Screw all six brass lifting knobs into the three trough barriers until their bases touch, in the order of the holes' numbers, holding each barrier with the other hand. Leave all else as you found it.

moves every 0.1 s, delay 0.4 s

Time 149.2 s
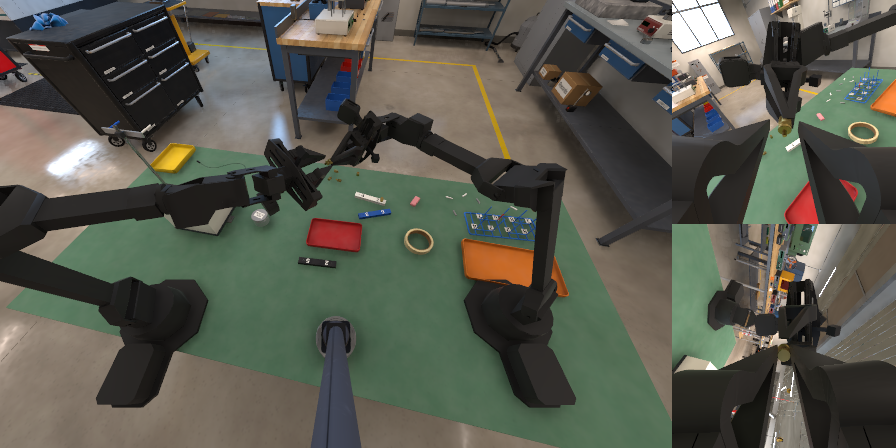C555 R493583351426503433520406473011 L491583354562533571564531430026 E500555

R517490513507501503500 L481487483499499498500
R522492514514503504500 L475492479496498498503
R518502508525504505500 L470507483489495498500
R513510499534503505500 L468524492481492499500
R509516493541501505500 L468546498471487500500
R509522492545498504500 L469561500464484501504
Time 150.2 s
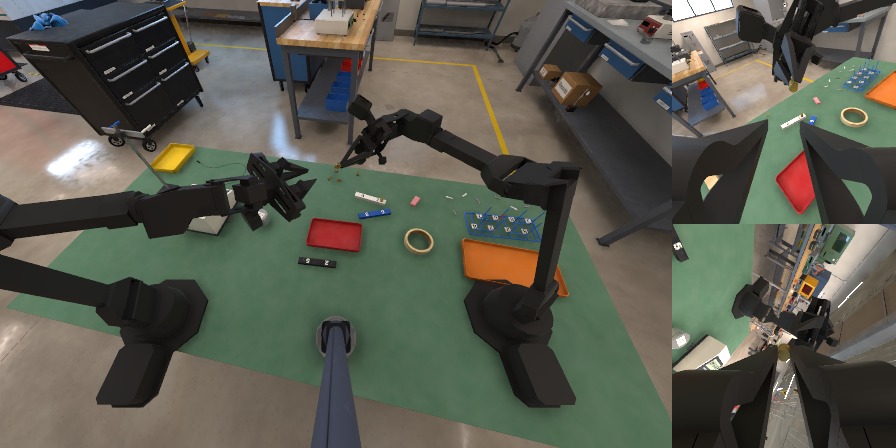C555 R499591355424520439522419445011 L481591348556546568569519430029 E500555

R528521500547484499500 L473560471451471495500
R529519501546481499500 L476554468450469493503
R530517503545478498500 L481548465450467492500
R532515504545476496500 L485542463450465491500
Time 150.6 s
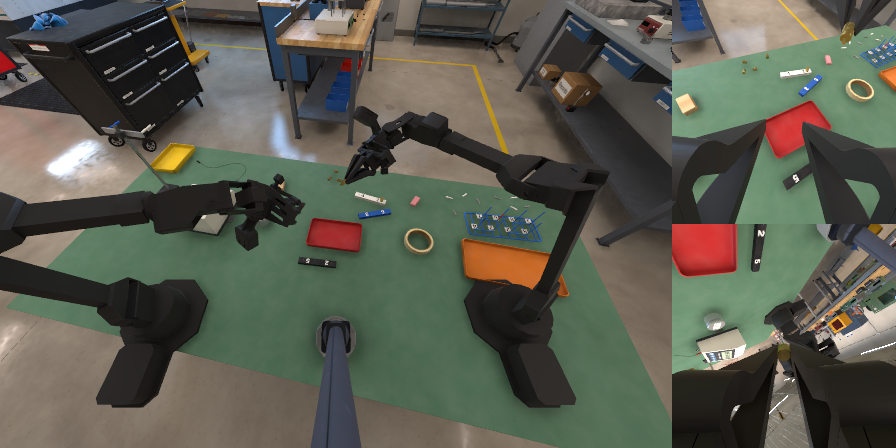C555 R503604355427548450529456415011 L471613346543574551583491445033 E500555

R533513505543474495500 L491535464451463490500
R534511505542472494500 L497528467451461488503
R533509507541469493500 L503521475453459486500
R533507508540468492500 L507515483455458485500
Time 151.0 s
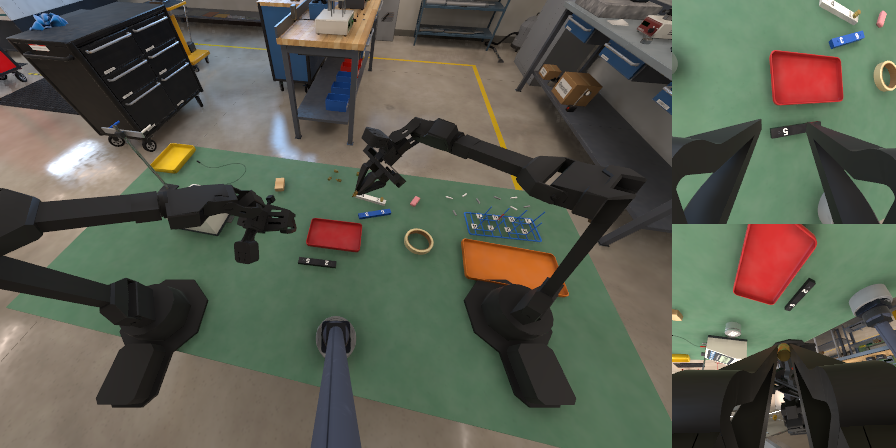C555 R512615356438570466546498411011 L463632336536592518593467485041 E500555

R533505510538466491500 L510511493457456484500
R534503510537465489500 L511508503459455484500
R534500511536464488500 L510505513462455483500
R534498511534464487500 L508503520466456484500
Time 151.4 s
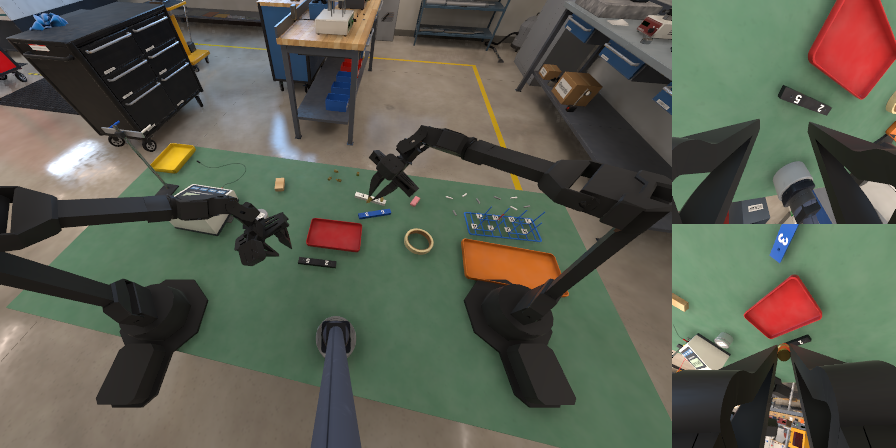C555 R523623358451586484572529436011 L461643325545588485584464542044 E500555

R531495510532464486500 L505501522473463486500
R529494509529465486500 L503500521481472490500
R522492507524471488500 L501499515489482493500
R515491505518478491500
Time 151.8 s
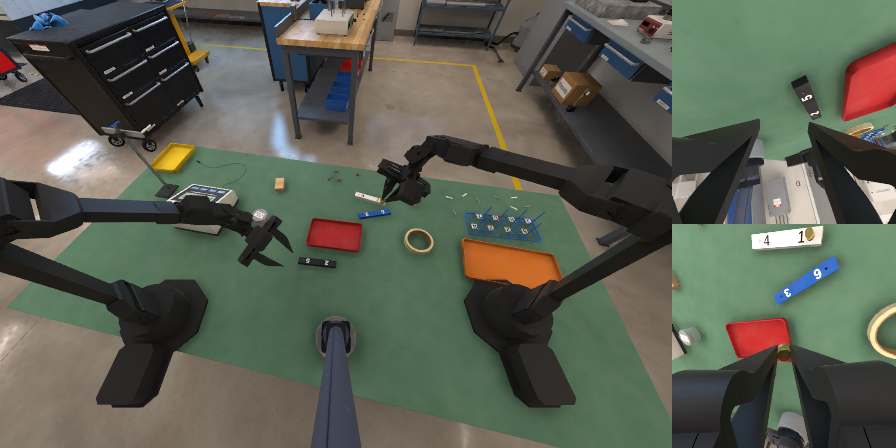C555 R534628362465594503592535483011 L463647324568569476548484586044 E500555

R508490503512486495500
hold
hold
hold
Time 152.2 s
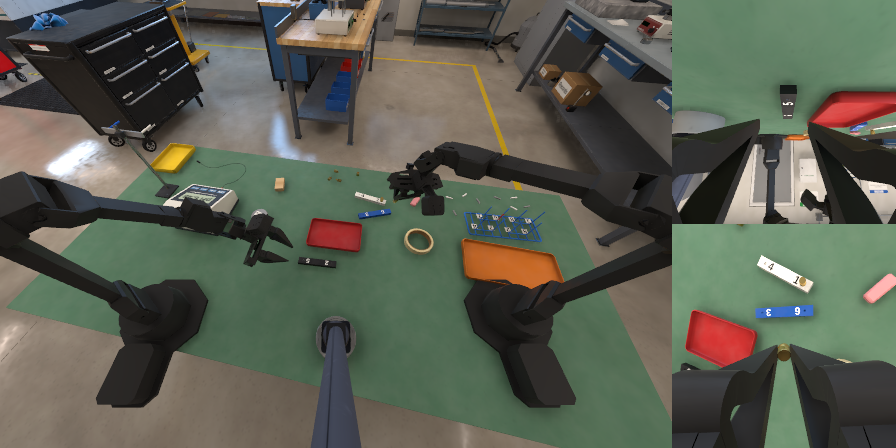C555 R544630365476595521595517528011 L464649330582556486515503599044 E500555

L505501501500500499497
L510505501501501499491
L515512501
L519517502
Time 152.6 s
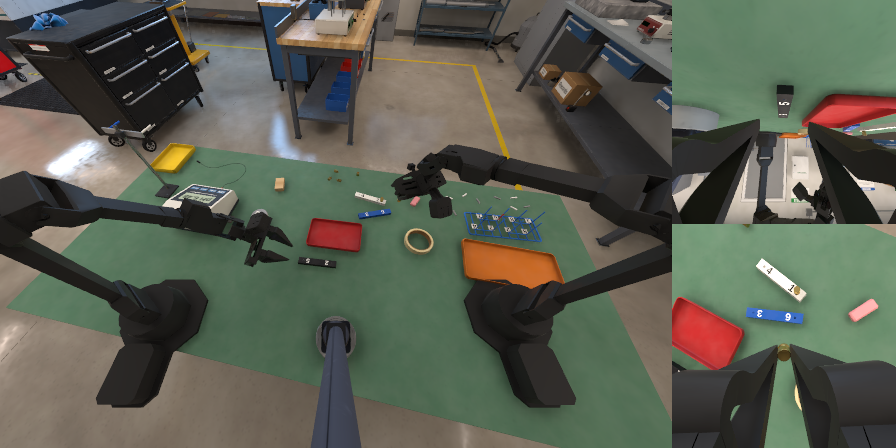C555 R547630366479594526592509539011 L464649330583554488512504599044 E500555

L520518502502500498500
L518517502
L515512502
L512507502
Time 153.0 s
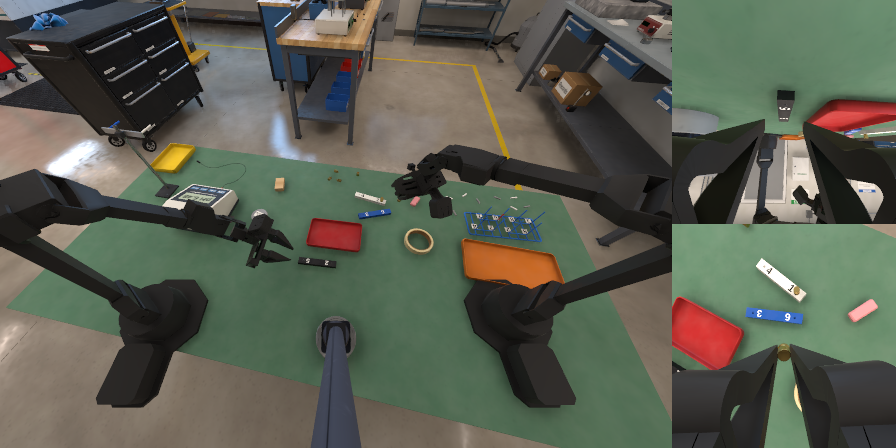C555 R547630366479594526592509539011 L465651330583555487512505599035 E500555

hold
hold
hold
hold
